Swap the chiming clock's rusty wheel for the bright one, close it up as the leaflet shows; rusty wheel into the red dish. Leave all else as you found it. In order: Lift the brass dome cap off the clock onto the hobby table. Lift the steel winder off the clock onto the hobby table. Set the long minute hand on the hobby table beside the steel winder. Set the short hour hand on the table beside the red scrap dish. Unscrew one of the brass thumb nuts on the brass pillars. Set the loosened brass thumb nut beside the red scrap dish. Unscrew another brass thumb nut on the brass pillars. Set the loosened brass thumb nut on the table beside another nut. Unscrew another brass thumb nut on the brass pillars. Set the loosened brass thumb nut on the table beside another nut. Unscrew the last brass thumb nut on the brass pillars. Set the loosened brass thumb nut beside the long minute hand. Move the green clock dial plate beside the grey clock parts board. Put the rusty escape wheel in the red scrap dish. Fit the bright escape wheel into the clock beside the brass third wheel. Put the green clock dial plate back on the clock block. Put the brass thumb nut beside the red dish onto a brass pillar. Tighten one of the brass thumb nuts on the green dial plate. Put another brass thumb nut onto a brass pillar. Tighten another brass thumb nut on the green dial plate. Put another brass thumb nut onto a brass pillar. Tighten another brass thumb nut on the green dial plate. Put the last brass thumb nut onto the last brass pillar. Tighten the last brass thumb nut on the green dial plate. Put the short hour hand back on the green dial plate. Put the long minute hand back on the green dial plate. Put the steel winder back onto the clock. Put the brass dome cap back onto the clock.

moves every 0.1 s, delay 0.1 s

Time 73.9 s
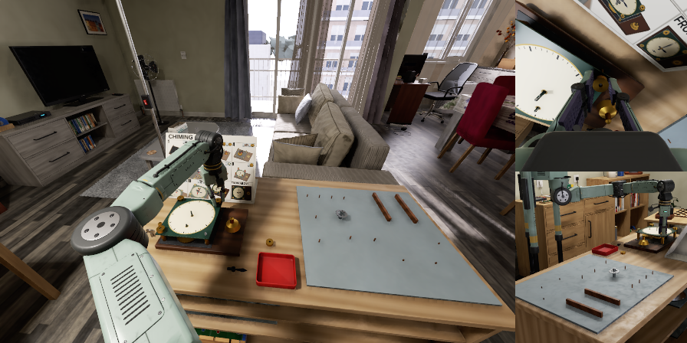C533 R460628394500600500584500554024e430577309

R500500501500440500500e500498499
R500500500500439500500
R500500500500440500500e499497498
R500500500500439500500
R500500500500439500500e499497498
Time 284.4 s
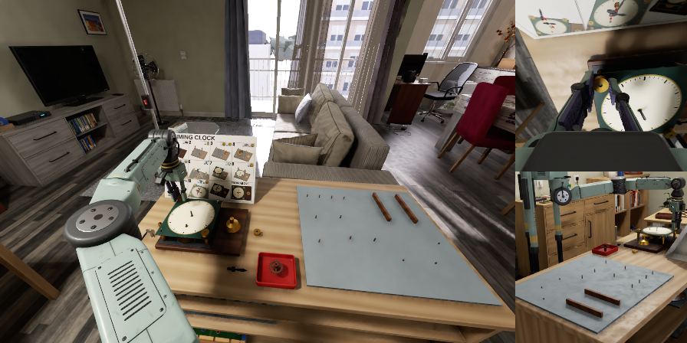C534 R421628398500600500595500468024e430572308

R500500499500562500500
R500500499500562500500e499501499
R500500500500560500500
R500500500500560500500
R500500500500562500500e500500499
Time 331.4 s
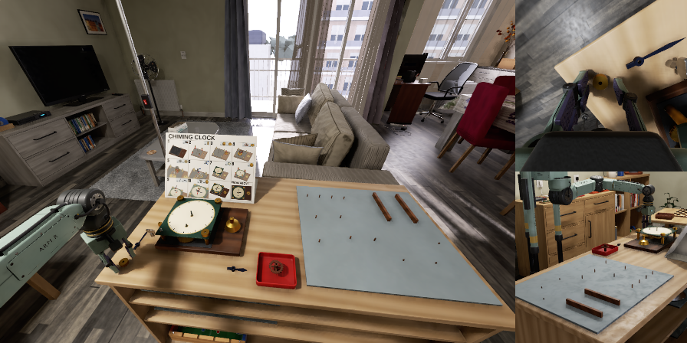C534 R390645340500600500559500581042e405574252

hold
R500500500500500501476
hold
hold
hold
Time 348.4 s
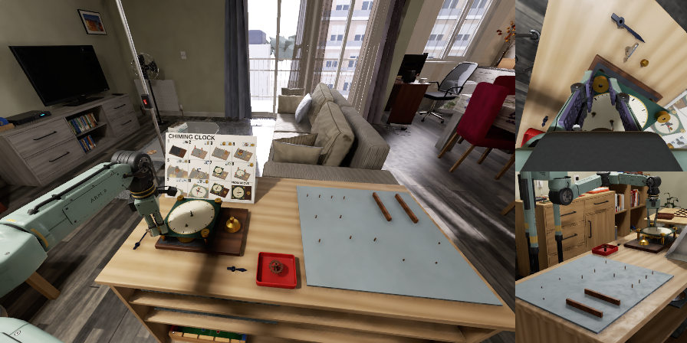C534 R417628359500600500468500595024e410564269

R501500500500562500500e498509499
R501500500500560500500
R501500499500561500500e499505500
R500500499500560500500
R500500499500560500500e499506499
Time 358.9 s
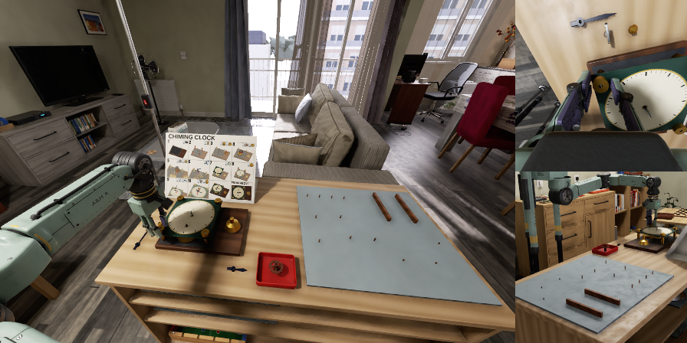C533 R417628359500600500522500598033e409568269

R500499499500444500500
R500500500500464500500e501494500
R500500500500485500500
R500500500
hold
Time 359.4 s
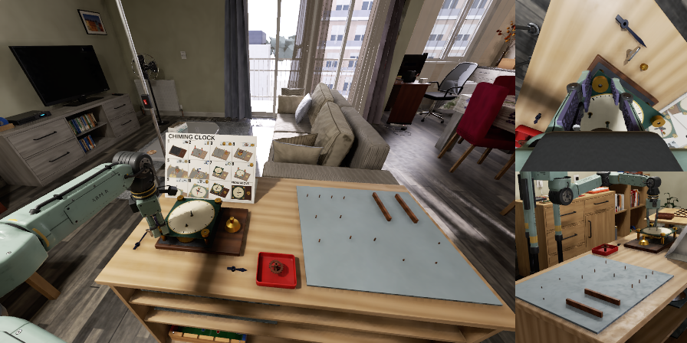C534 R416628359500600500449500586033e410564269

R500500500501501500485
hold
R500500500500504500500
R500500500500522500500
R500500500500542500500e499506501
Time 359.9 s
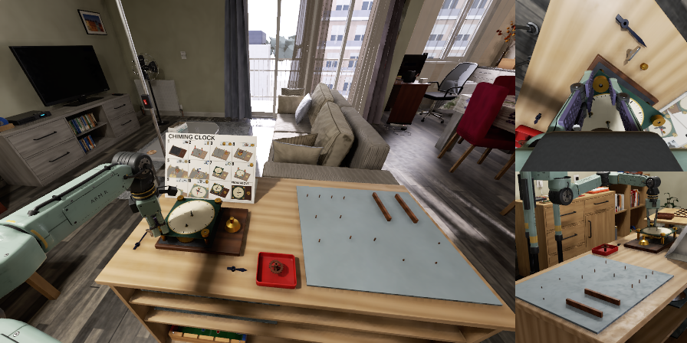C533 R417628359500600501451499587025e409564269

R500500500500551500500
R500500500500553500490e499506501
R500500500500554500500
R500500500500553500500
R500500500500554500500e499507501
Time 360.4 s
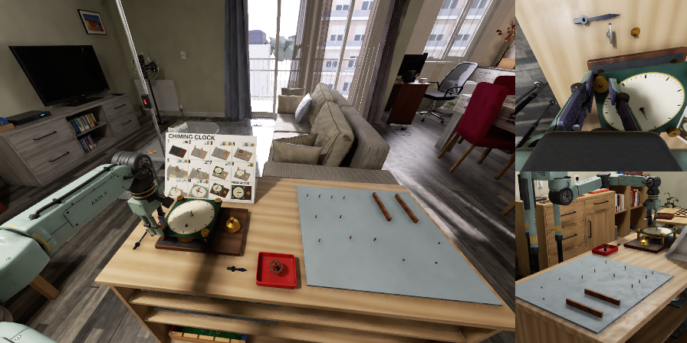C534 R417628359500600500534499594024e409568269

R500500500500553500500
R500500500500553500500e500502501
R500500500500554500500
R500500500500555500500
R500500500500553500500e500504501
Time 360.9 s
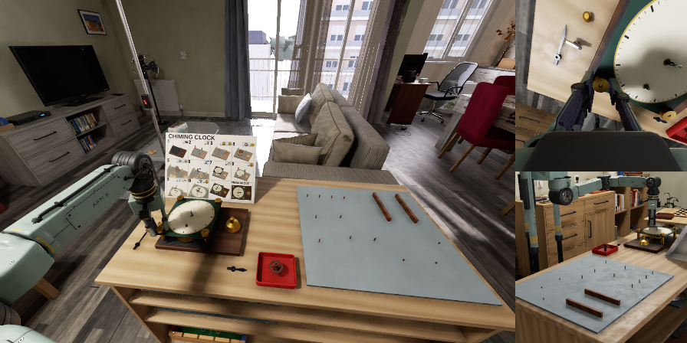C533 R417628359501600500597500525024e408571269

R500500500500545500500
R500500500500537500500
R500500500500533500500e499503499
R500500500500533500500
R500500500500533500500
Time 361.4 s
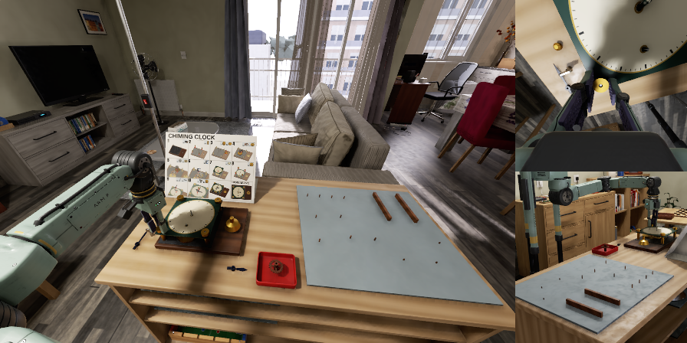C533 R417628359500600499587499450024e408573270

R500500500500532500500e500502499
R500500500500532500500
R500500500500532500500
R500500500500533500500e500500500
R500500500500533500500
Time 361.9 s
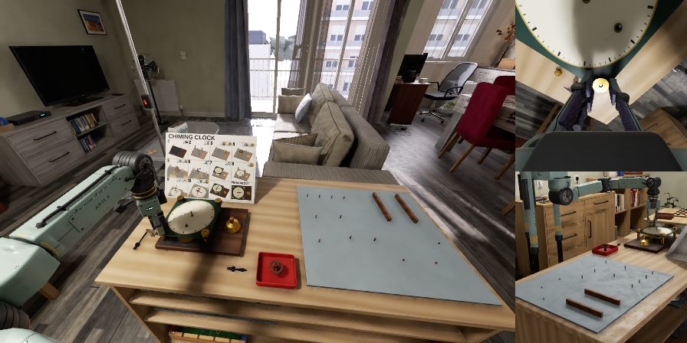C534 R417628359500600499545499411024e408575270

R499500500500532500500
R499500500500533500500
R499500500500533500500e500499499
R500500500500500500500
hold
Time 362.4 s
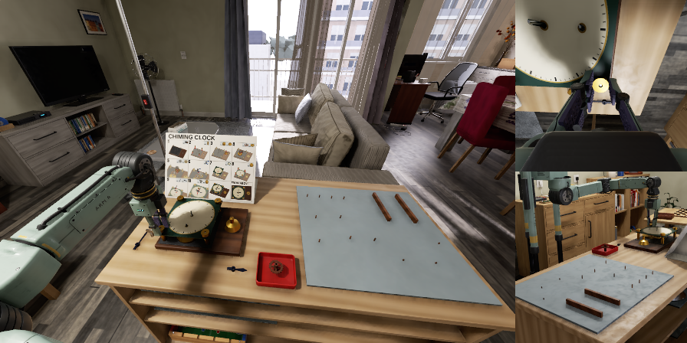C533 R417628359500600499489499401024e408575270

hold
hold
hold
R500500500500499500514
hold
hold
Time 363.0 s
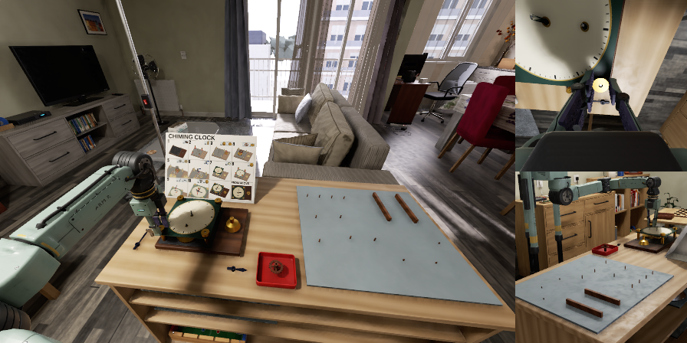C533 R417628359500600499499499400024e408575270

hold
hold
hold
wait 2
R501490500
R504481498500501499488
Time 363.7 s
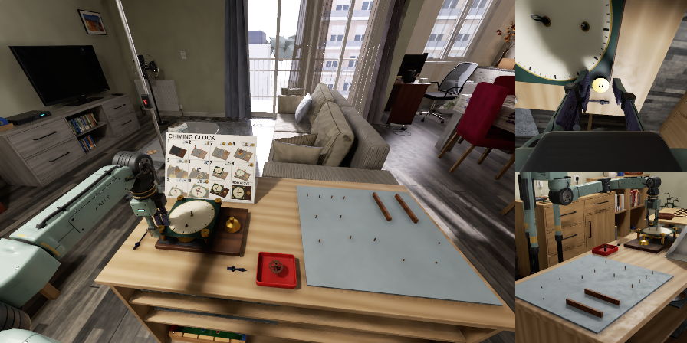C534 R417628359500600499500499400038e408575270

R519477493
R536481486500502500500
R550488481e499492492
R556494479500502500500e499494493
R559499478500502499500e500497498
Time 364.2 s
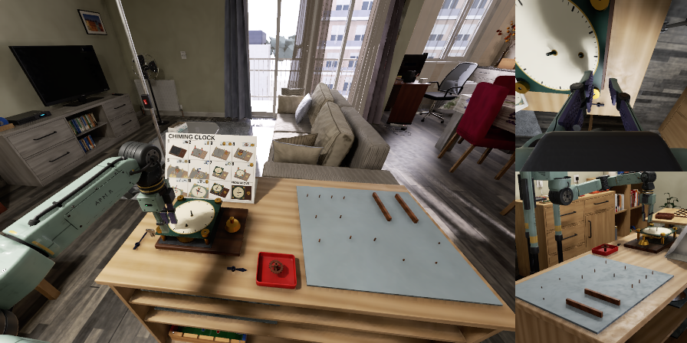C533 R429619354500600500498500400026e408571267

R560503478500503499500e501500503
R560506477e502500507
R560508477499502499500e503501512
R559512477499503499500e504502516
R557517479500503499500e505503519
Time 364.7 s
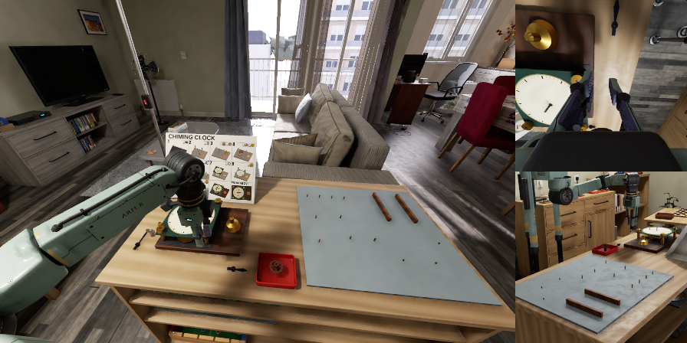C534 R457621343499600500494500400026e408570268

R543526484500502499500e504509517
R529533489e503515514
R515533494e501514507
R506525498e500513503
R501513500e500507501
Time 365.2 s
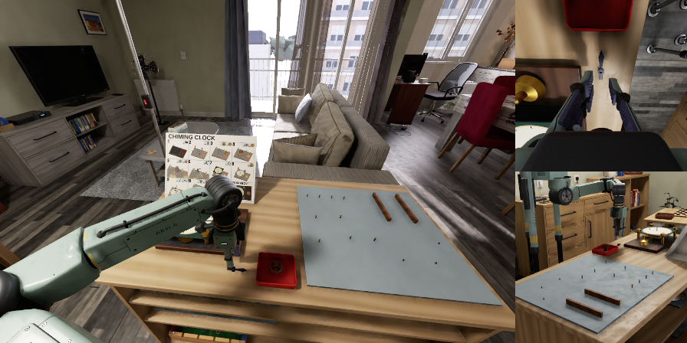C534 R479633334500600500491500400026e410575276

hold
hold
hold
R499509500500501500500
R499518500500502500500
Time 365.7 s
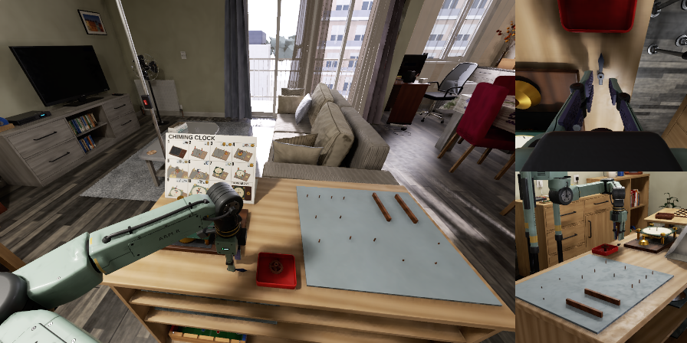C534 R479638334500600500491500400026e410577276

R499521500
R500518500
R500511500
hold
hold
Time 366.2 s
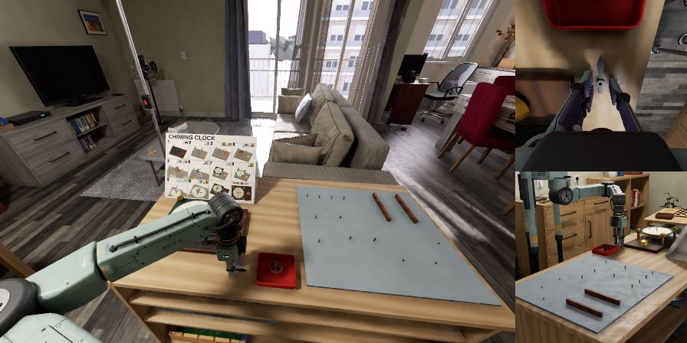C533 R479646334500600500489500401026e410582276

R500500500500500501482
hold
R500500500500500500500
hold
hold
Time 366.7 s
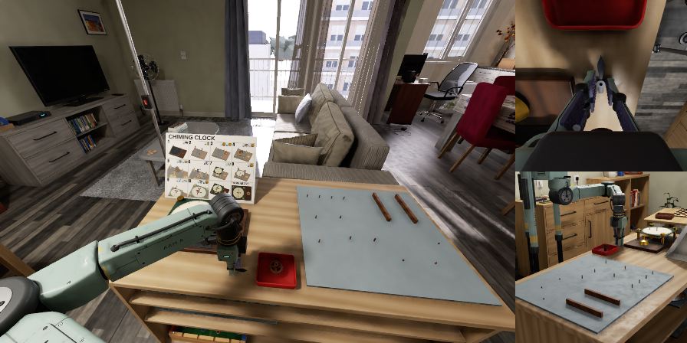C534 R479647334500600500489500401013e410581277

hold
R500500500500500500495
hold
hold
hold
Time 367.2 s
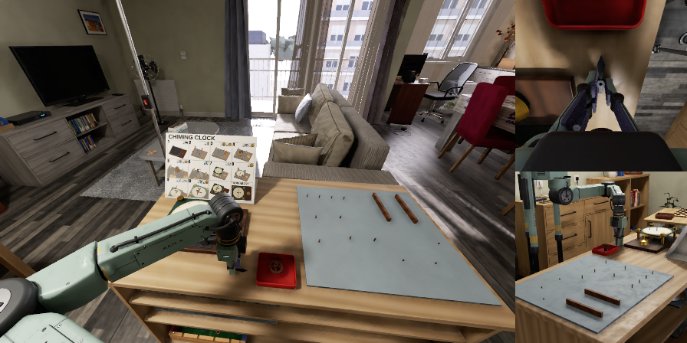C533 R479647334500600500489500401011e410581276

hold
hold
R500491500
R500480500
R498467502e501480499
R495460505
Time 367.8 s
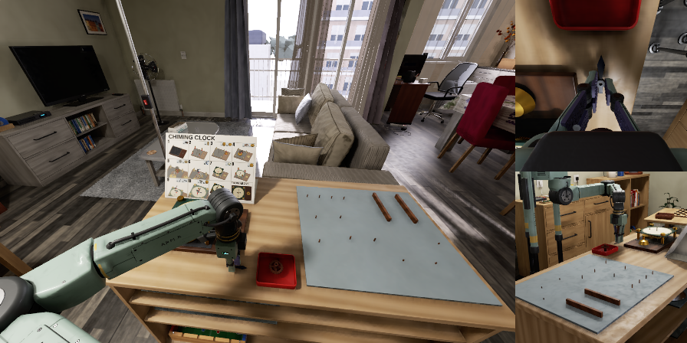C534 R479643334500600500489500401011e410580276

R484456516
R474458527
R466466534
R461472539e504487506
R459479541e505491510
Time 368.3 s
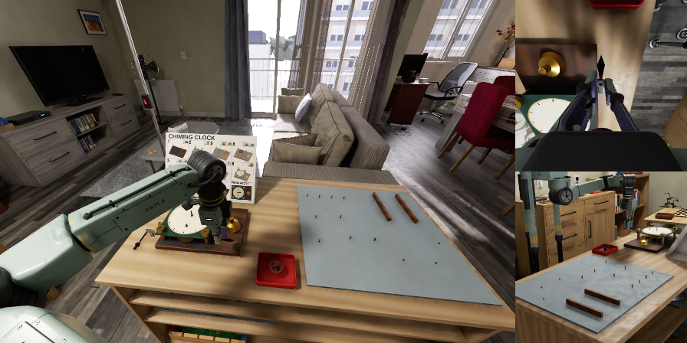C533 R468620346500600500489500401011e411570276

R457483543e506493513
R456489543e507497516
R456494544501501501500e509498520
R461501539e509501520
R466508534e508505518
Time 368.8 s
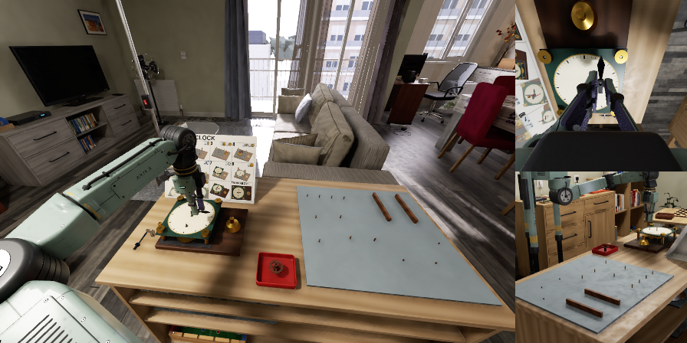C533 R446614368501600499488499401011e414567284

R478514522e505506512
R488518511
R496512503
hold
R500501500
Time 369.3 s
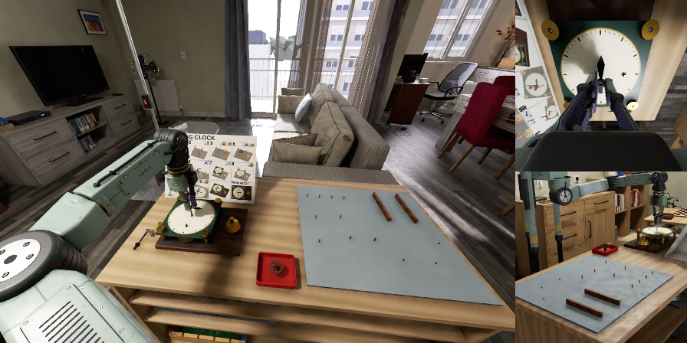C534 R438619376500600500488500401011e417570289

hold
hold
hold
R500502500500499500500
R500504500
R500506500500498500500
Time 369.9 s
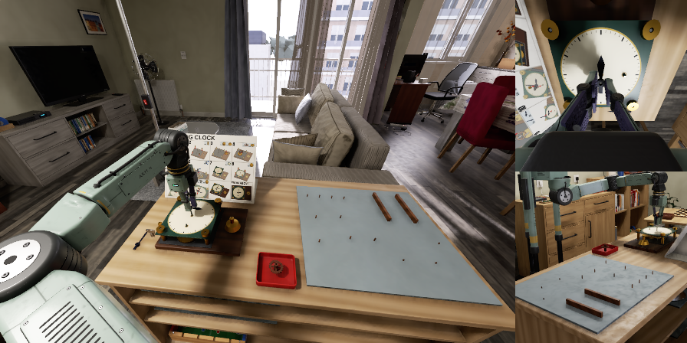C533 R438620376500600500489500401011e417570289

R500506500
R500506500
R500506500
R500506500500499500500
R500505500
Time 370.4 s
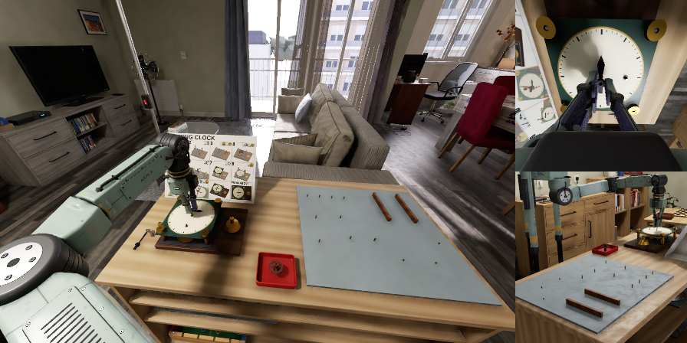C534 R438623376500600500491500400011e416572289

R500505500500500500500
R500506500
R500507500
R500506500
R500506500
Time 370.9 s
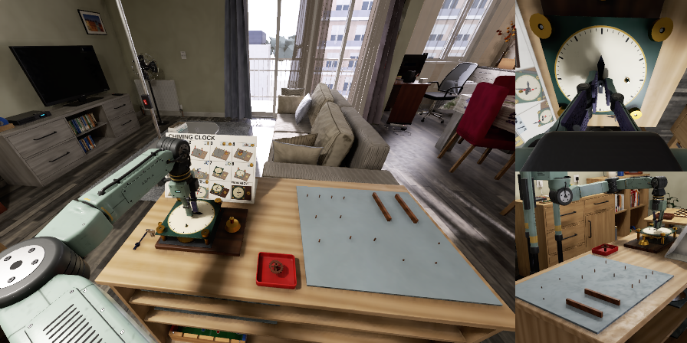C534 R438626376500600500491500400011e416574289

R500506500
R500506500
R500504500500500500514
R500502500500500500512
hold
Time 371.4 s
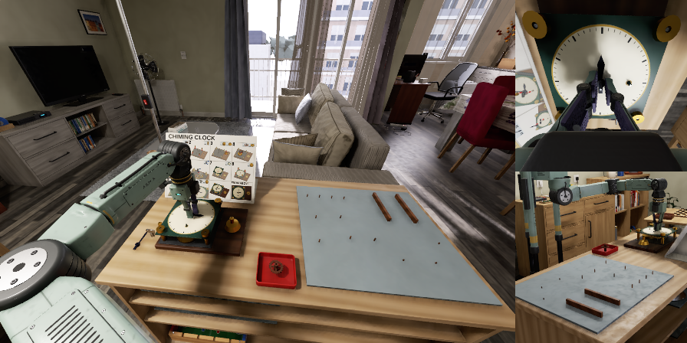C533 R438629376500600500491500400013e416576289

hold
hold
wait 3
R499491500500499500500
R497481499500495500506e501486499
R485473494500482500500
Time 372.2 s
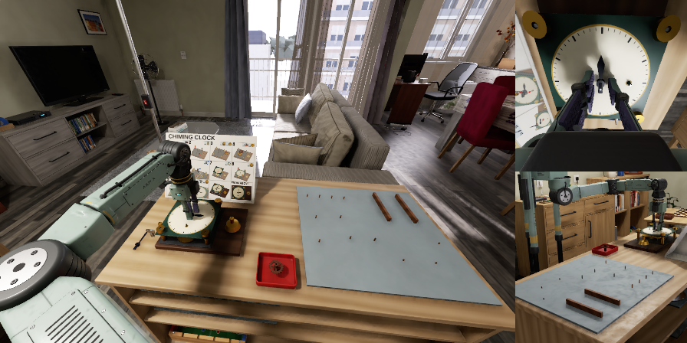C534 R438628376500600500492500400023e416575289

R471473488500468500500
R455481482500457500500
R447494478500454500497e489494473
R443504477500453500500e490496474
R443509477500452500500e491500476
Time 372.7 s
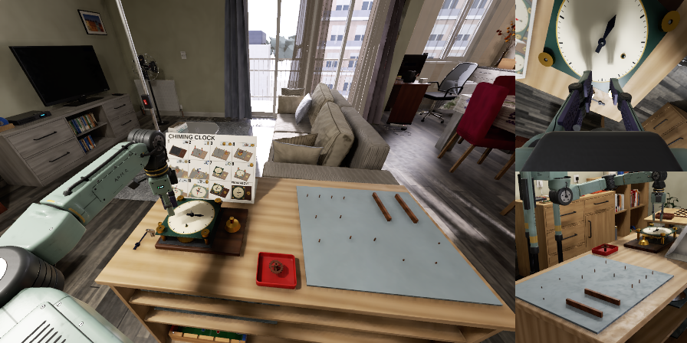C533 R421618370500600500547500412029e412569280

R445515477500452500500e492506479
R448522478500453500500e492510481
R461531484500462500500e494515488
R475537490500472500500e496515492
R489535496500485501500e498515495
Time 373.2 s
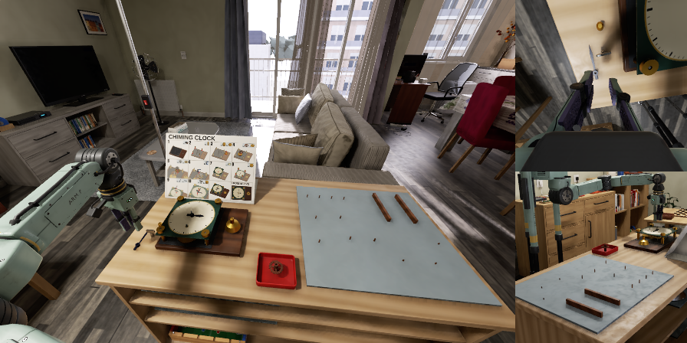C533 R396625359500600500595500469026e408573270

R497525499500495501500
R501512500
hold
R500500500
hold
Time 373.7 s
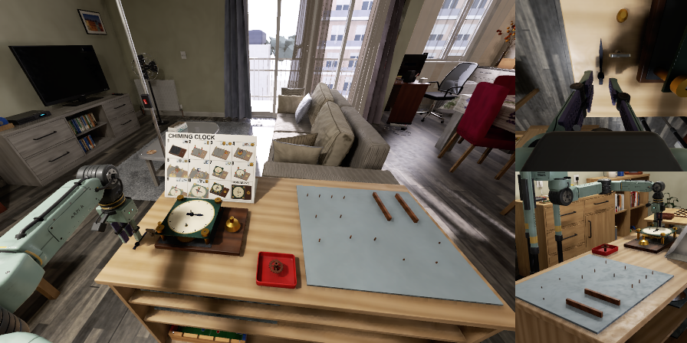C533 R391637358500600500599500487026e408577269

R500501500
R500509500
R500517500
R500521500
R500519500
R500511500
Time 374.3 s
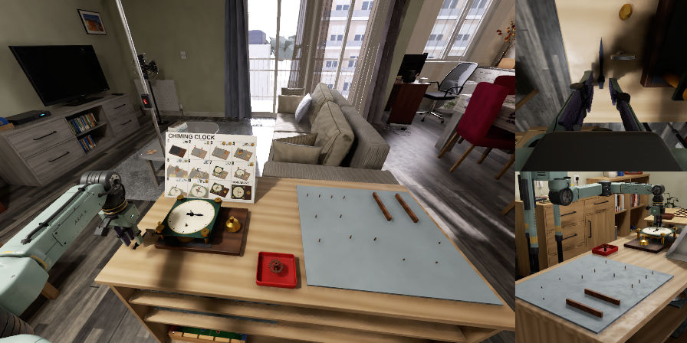C534 R391643358500600500599500487026e408580269

hold
hold
R500499500500500500482
R500500500
hold
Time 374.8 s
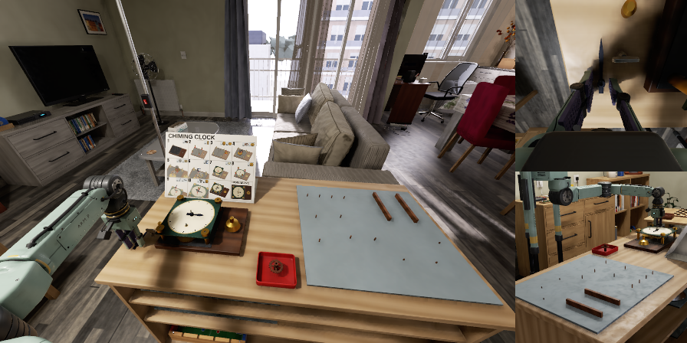C533 R391646358500600500599500487025e407582269

hold
hold
hold
R500500500500500500495
hold
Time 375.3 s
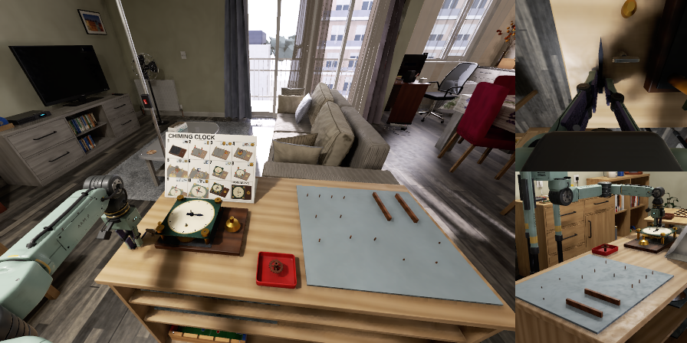C533 R391646358500600500599500487011e407582269

hold
hold
hold
hold
R500490500
R500479500e500488501
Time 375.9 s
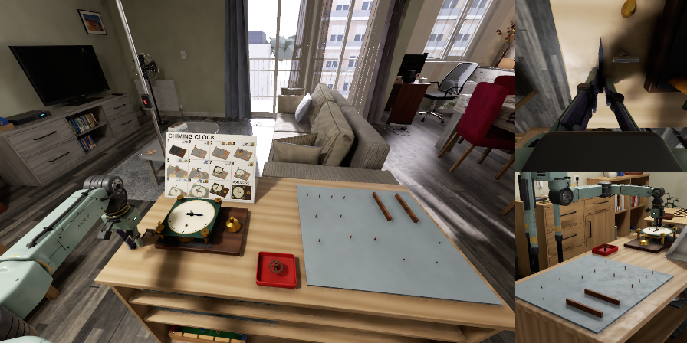C534 R391646358500600500599500487011e407582269

R500466500e501479500
R500460500
R501456500
R505455502
R521464509e505479508
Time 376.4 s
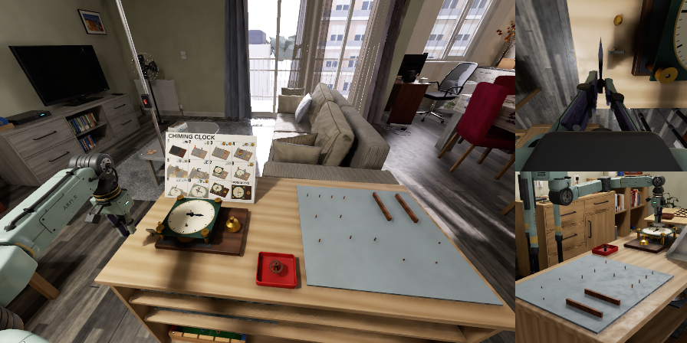C534 R391629358500600500599500487011e408573269

R540472517
R553480522499499500500
R557487524e509492522
R558492524e510494523
R559496524e512494527
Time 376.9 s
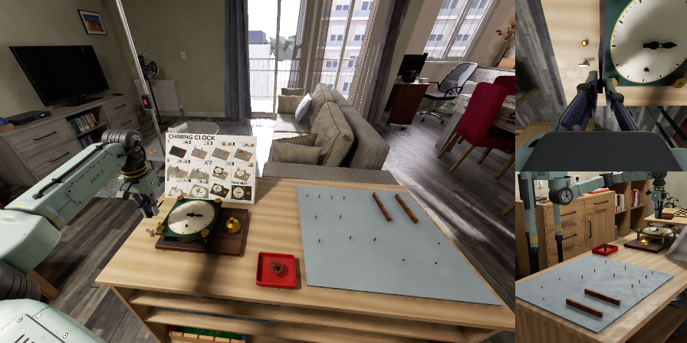C534 R411615366500600500599500488011e411566276

R555501522500499499500e512498526
R547506520e511501524
R531512513
R516515507501500500504
R505511502
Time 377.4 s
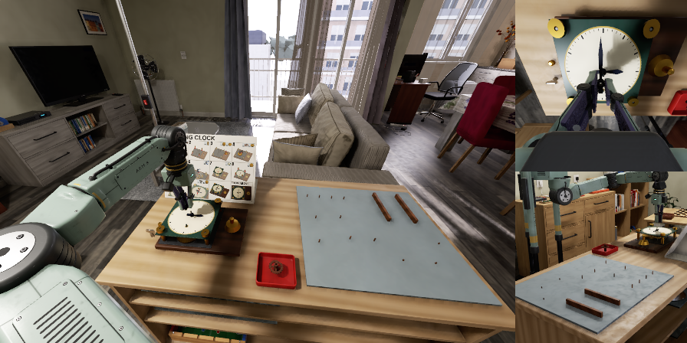C534 R437618376500600499599500489011e417565289

hold
hold
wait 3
R500501500
R500504500
R500506500
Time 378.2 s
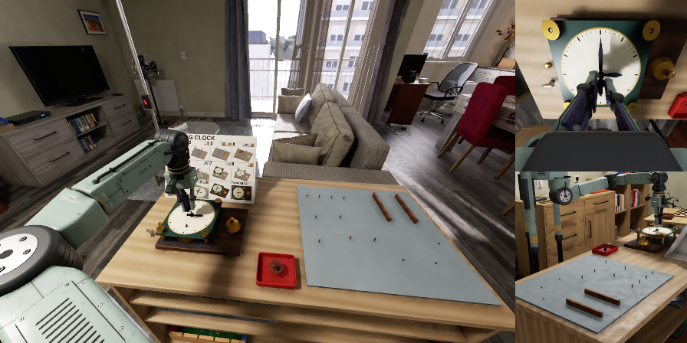C533 R438620376500600500599500489011e417567289

R500506500
R500506500
R500506500
R500506500
R500506500
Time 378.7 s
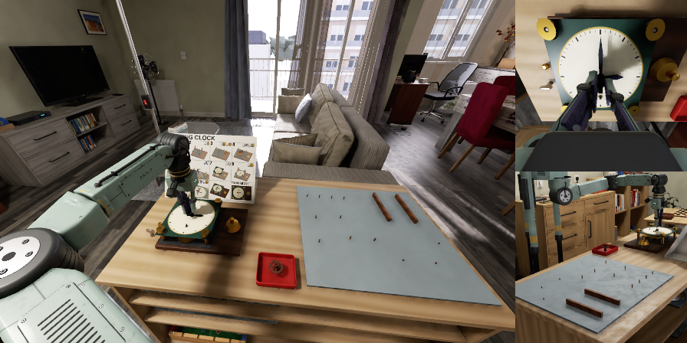C533 R438623376500600500599500489011e417569289

R500506500
R500506500
R500506500
R500505500500500500514
R500503500500500500512
